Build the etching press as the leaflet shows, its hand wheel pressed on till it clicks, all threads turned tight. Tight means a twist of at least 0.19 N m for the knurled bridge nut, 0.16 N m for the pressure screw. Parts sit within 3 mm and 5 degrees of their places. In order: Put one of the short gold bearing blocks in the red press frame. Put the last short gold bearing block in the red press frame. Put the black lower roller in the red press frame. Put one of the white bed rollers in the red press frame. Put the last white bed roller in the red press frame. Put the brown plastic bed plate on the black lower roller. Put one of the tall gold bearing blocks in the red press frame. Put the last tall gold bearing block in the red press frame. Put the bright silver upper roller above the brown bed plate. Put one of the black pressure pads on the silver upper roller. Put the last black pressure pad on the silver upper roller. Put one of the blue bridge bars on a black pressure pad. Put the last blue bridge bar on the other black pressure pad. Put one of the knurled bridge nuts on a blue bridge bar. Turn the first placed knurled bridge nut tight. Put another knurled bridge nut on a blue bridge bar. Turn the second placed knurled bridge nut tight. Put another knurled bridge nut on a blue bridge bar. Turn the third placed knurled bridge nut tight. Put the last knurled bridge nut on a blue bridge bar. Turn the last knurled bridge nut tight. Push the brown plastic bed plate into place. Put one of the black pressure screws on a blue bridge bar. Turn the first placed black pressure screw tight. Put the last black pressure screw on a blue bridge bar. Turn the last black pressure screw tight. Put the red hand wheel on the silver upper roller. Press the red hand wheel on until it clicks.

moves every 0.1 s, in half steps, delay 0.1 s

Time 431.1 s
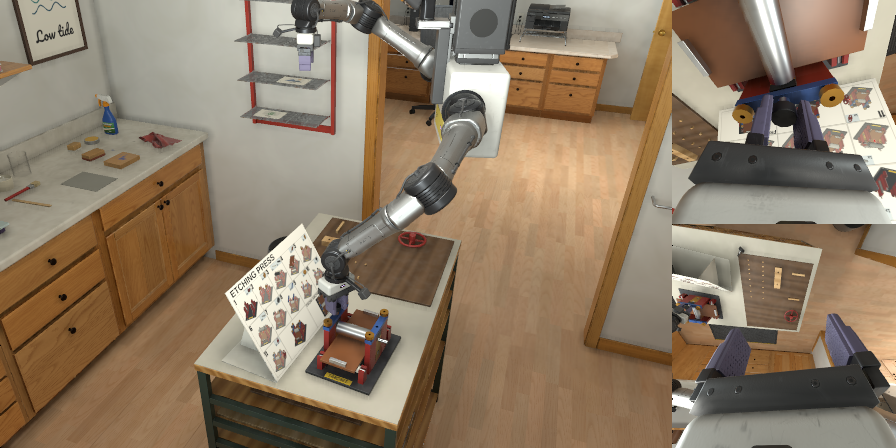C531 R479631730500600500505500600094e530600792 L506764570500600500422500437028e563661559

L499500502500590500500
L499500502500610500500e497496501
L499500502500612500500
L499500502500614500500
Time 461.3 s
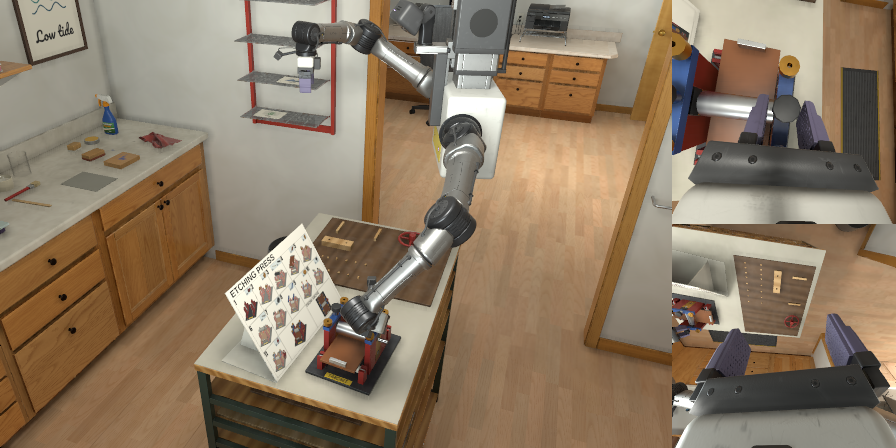C531 R478650730500600500505500600094e530619792 L535765557531571564590500457037e577681555

L502498501467500516500
L500498500467500516500
L500498500466498518500
L500498500466498518500
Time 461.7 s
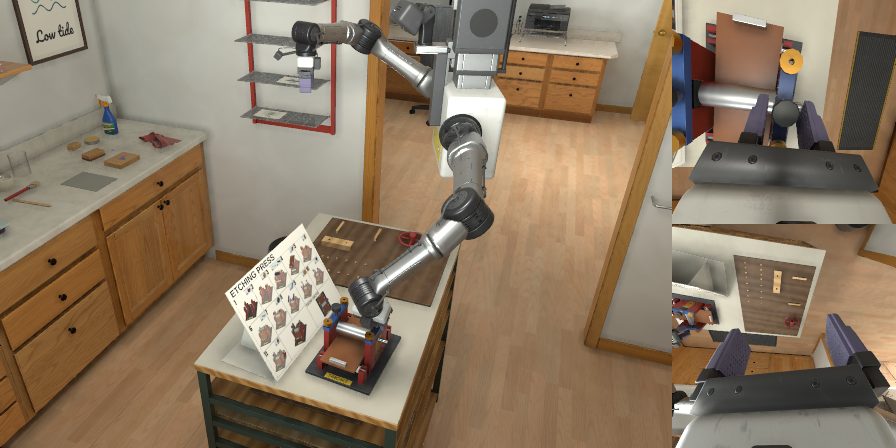C531 R478650730500600500505500600094e530619792 L535765557521588543590500457037e586673552

L500498500467500516500
L499498502467500516500
L500500500467500516500
L500500500469500516500
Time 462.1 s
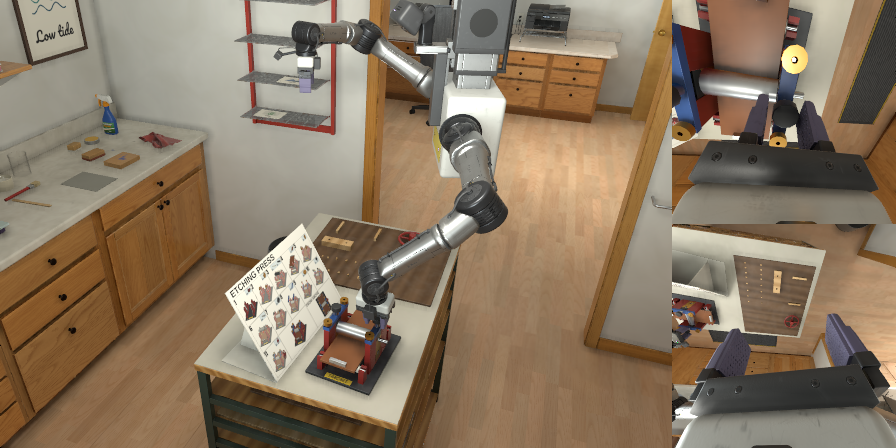C531 R478650730500600500505500600094e530619792 L535764557510598520590500457037e593668551

L498498499472500513500
L500498500480500510500
L500498500487478506500
L500500500495438502500
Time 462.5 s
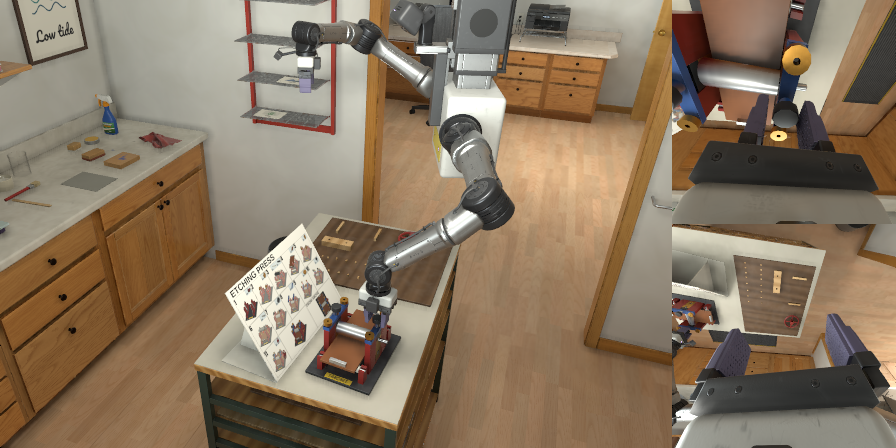C531 R478650730500600500505500600094e530619792 L535764557501600502591500459037e597666550

L500500500500410500500
L500500500500400500500
L500500500500400500500
L500500500502400501500
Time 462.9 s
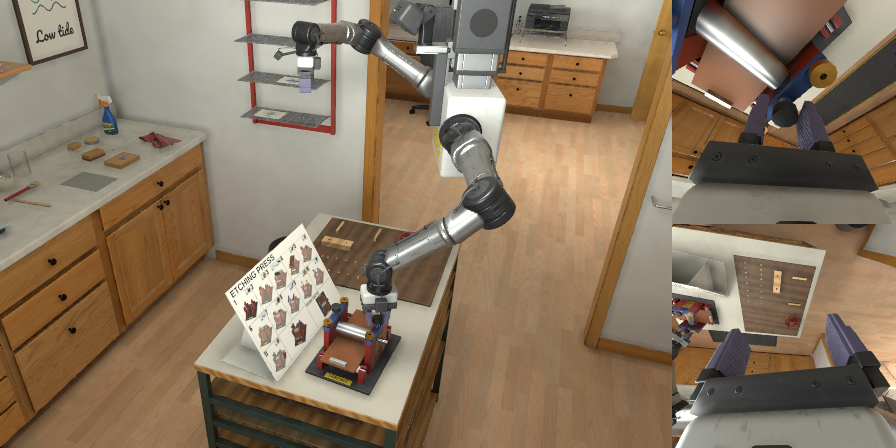C531 R478650730500600500505500600094e530619792 L535764557500600500598500521037e597665550

L500500500503400499500
L500500500501400498500
L499500502500400500500
L500500500500400500500
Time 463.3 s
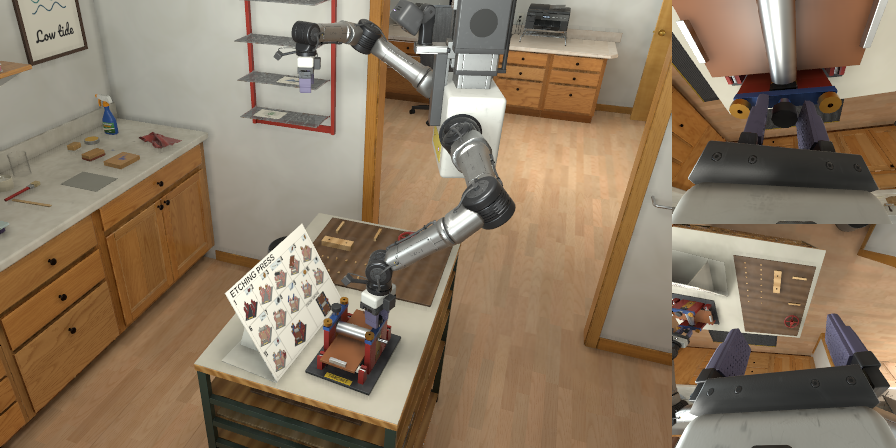C531 R478650730500600500505500600094e530619792 L535764557500600500558500581037e597665550

Re498500499 L501500498502400501500e504506499
L500500500502400501500
L499500502500398500500
L500500500501400498500
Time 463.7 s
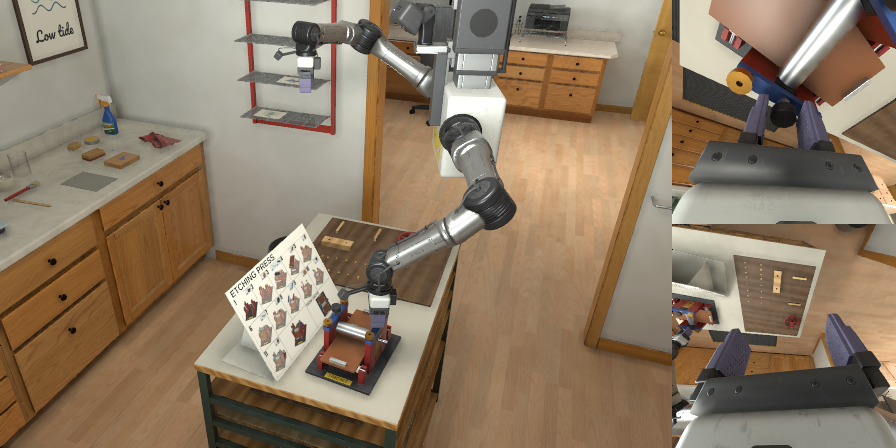C531 R478650730500600500505500600094e530619792 L535764557499600500488500599037e598666550

L500500500500400500500
L501500498500400500500
L500500500502422501500
L498500499502460501500
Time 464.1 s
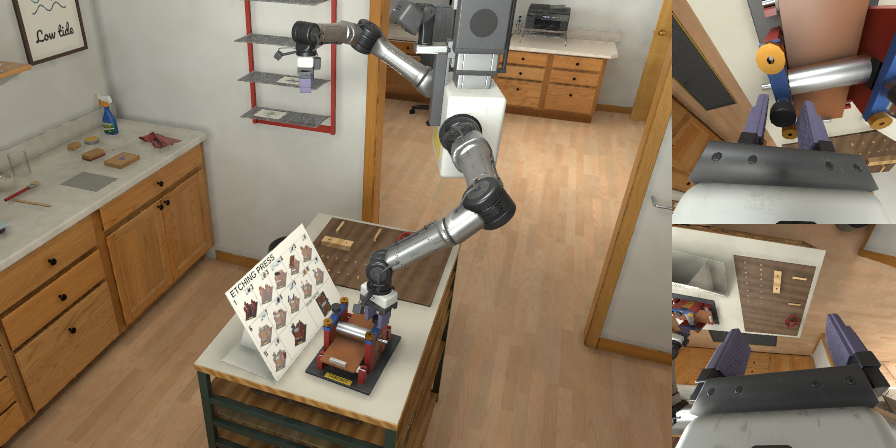C531 R478650730500600500505500600094e530619792 L535764557500600499426500567037e598666550

L500500500
hold
L500500500500500500463
L500500500
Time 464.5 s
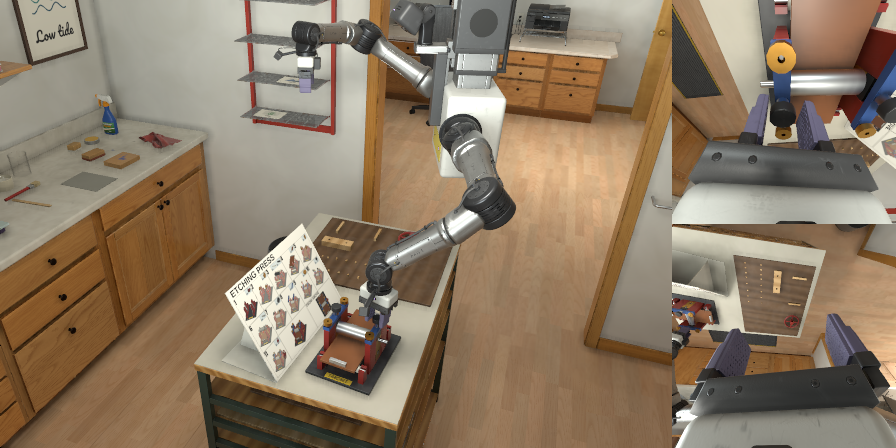C531 R478650730500600500505500600094e530619792 L535764557500600500419500559037e598665550

hold
hold
hold
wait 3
L499500502500546500500
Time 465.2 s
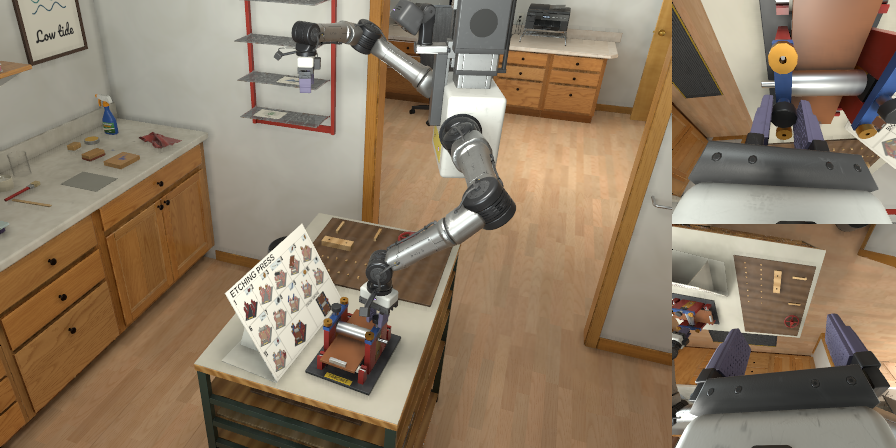C531 R479650730500600500505500600094e530619792 L535764556500600500419500559028e598665550

L499500502500590500500
L499500502500608500500
L499500502499610502500
L499500502499610502500
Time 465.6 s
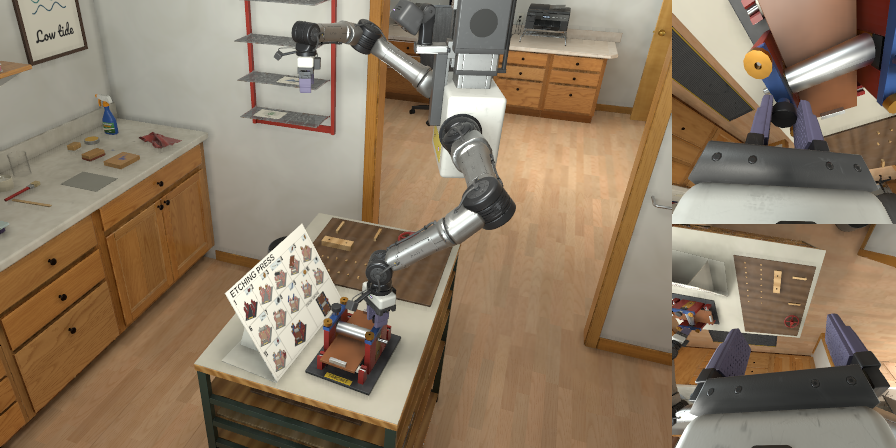C531 R478650730500600500505500600094e530619792 L535764557500600500459500591028e597665550

L499500502498608499500
L499500502498608499500
L500500500497610501500
Re500500500 L500500500499610502500e504506499
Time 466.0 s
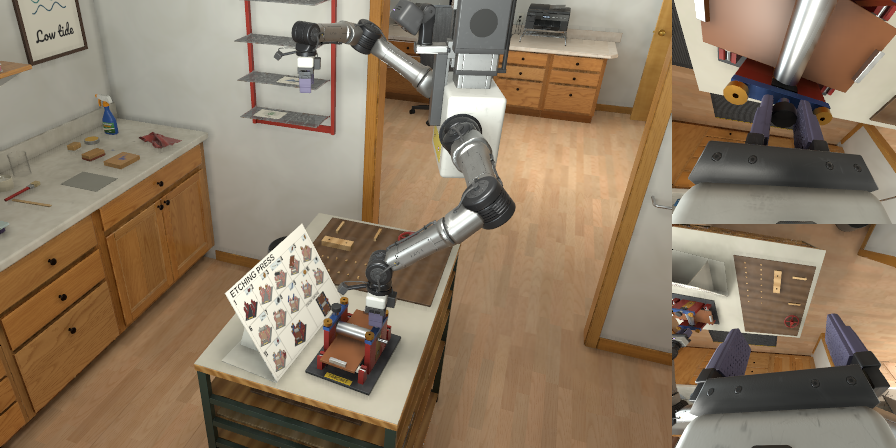C531 R478650730500600500505500600094e530619792 L535764557500600501536499593028e597665550

L498500499497610501500
L498500499497608501500
L498500499499608502500
L498500499499610502500
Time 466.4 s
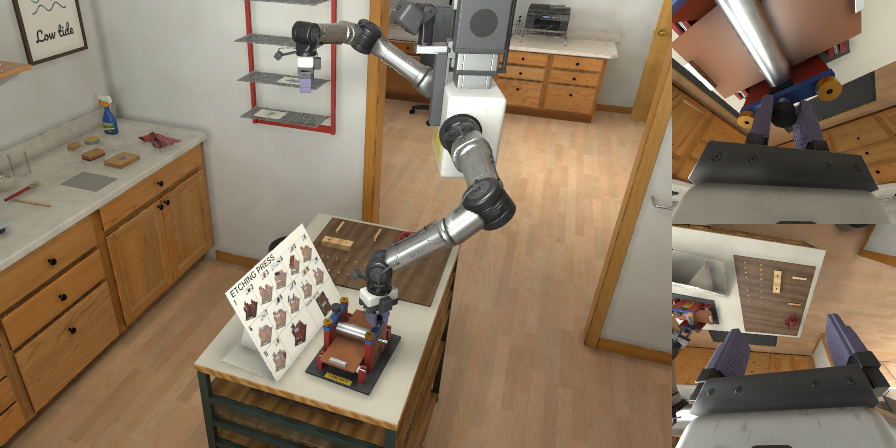C531 R479650730500600500505500600094e530619792 L535764557501600501592499539028e597666550

L498500499499610502500
L498500499499608502500
L496500499499608502500
L496500499499610502500
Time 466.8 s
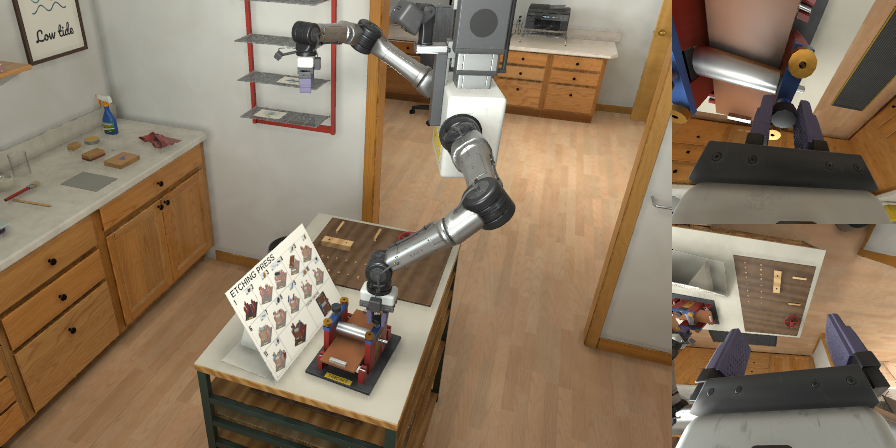C531 R479650730500600500505500600094e530619792 L536764557501600501592499461028e597666550

L496500499499610502500
L496500499501608503500
L496500501501602503510
L496500501501566503507
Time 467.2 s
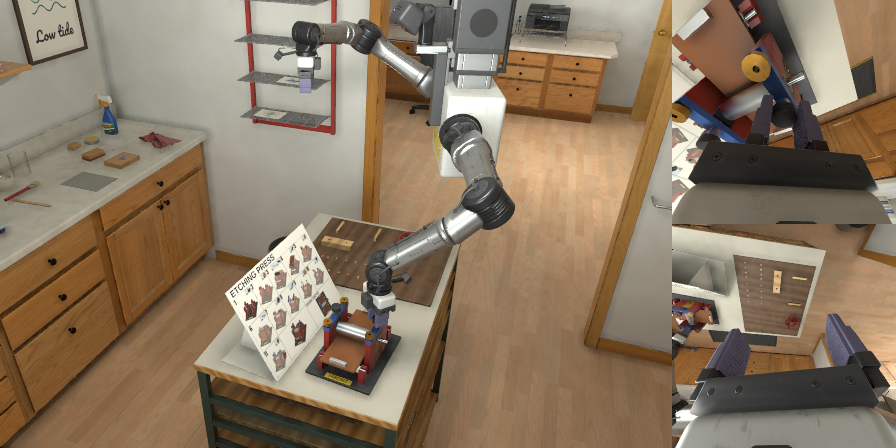C531 R479650730500600500505500600094e530619792 L536764557502600500536499407028e597665550

hold
L496500501501504503500
hold
hold
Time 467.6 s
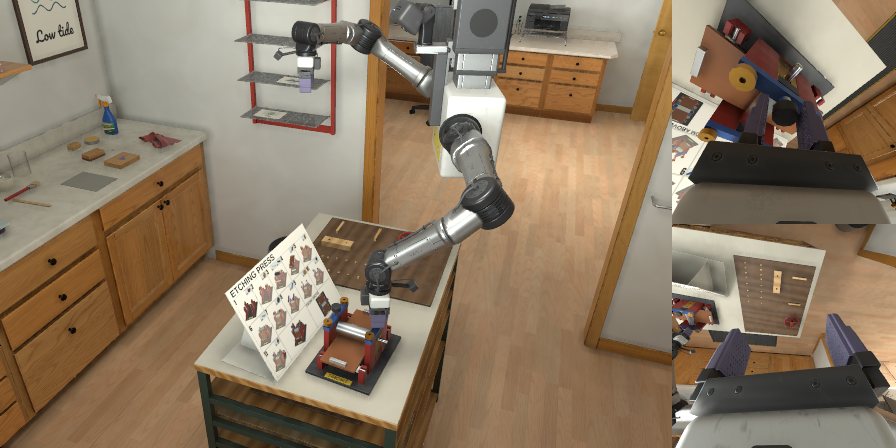C531 R478650731500600500505500600094e530619792 L535764557501600500507500400038e597665550

hold
hold
L500500500500452500500
L500500500500406500500
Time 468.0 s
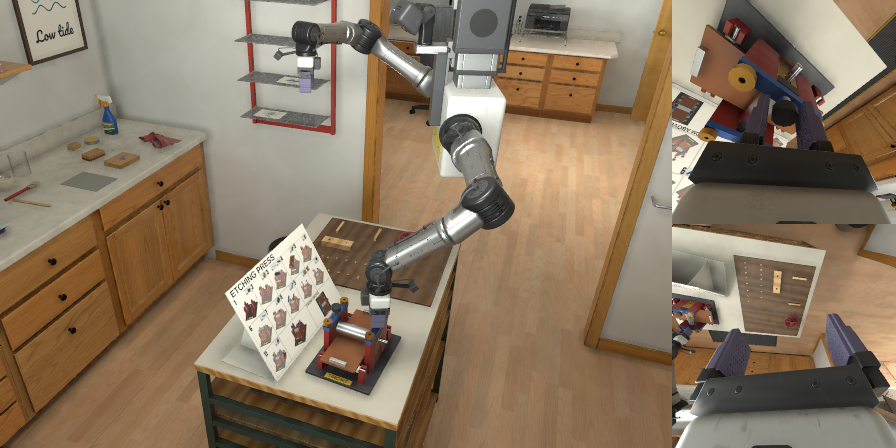C531 R478650730500600500505500600094e530619792 L535764557500600500511500401035e597665550

L500500500500388500500
Re500500500 L500500500500388500500e504506499
L500500500501386498500
L500500500500386500500
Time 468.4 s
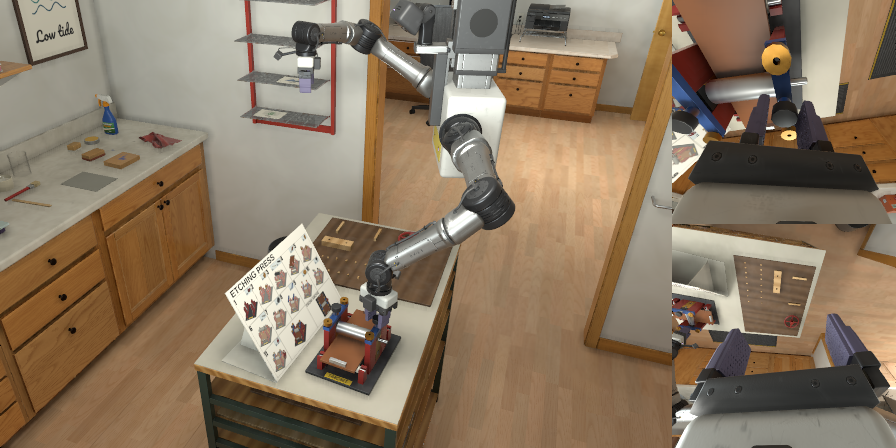C531 R478650730500600500505500600094e530619792 L535764557500600500580500440035e597665550

L502502501500386500500
L500500500500386500500
L498498499501386498500
L500500500501386498500
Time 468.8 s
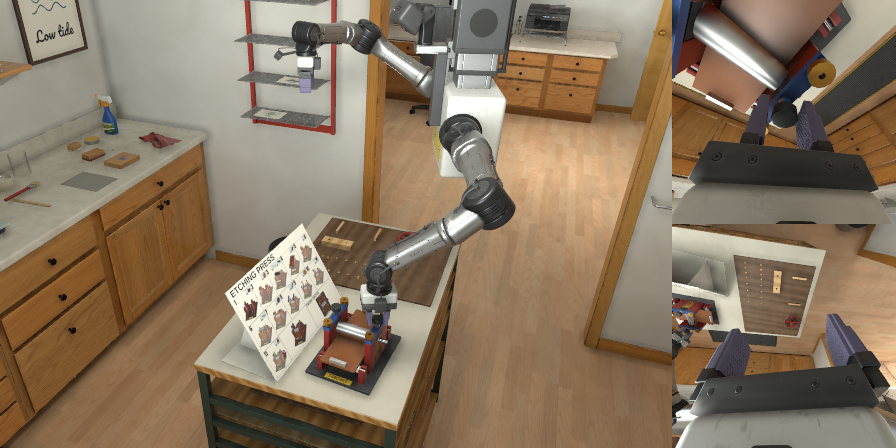C531 R478650730500600500505500600094e530619792 L535764557500600500598500519035e597666550

L500500500500386500500
L500500500500386500500
L500500500500386500500
L500500500500388500500
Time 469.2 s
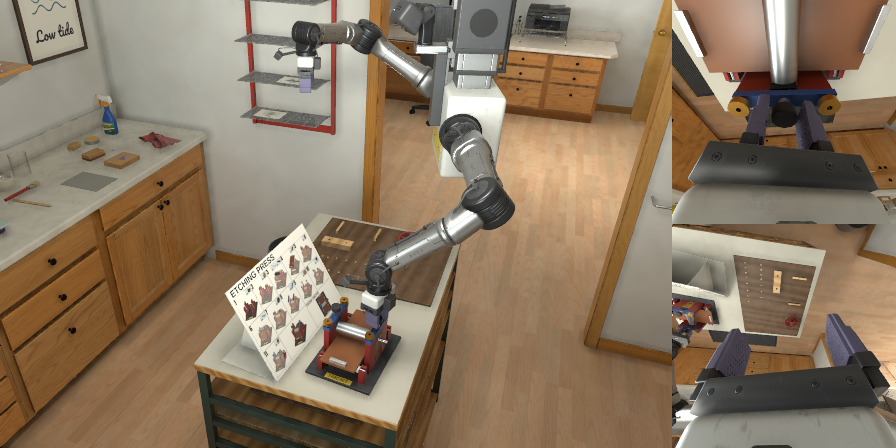C531 R478650730500600500505500600094e530619792 L535764557501600500551499586035e597665550

L499500502500388500500
L500500500500386500500
L500500500500386500500
Re500500500 L500500500500386500500e504506499
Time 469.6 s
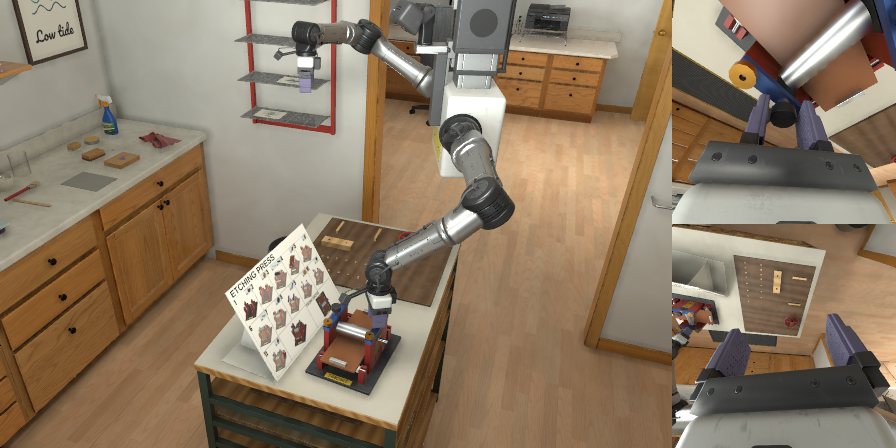C531 R478650730500600500505500600094e530619792 L535764557500600500471500596035e597665550

L500500500502386501500
L500500500502386501500
L503500499501386498500
L500500500500386500500
